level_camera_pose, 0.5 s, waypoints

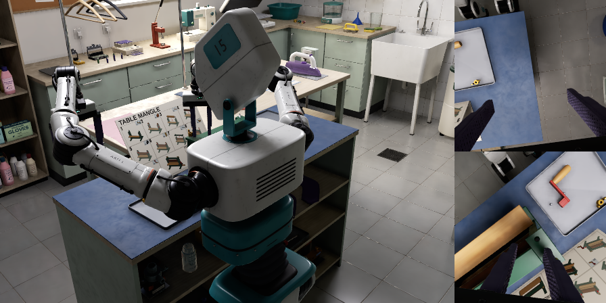R -112 691 1578, 0 100 0, -100 0 0, 45. L -487 633 1301, 0 100 0, -70 0 -71, 128. Base. Camera 922, -1 44 90, 100 2 0
R472673645500600500400500500045 L378658575500600500430500429128 B500500500

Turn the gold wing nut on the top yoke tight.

R463673645500600500400500500046
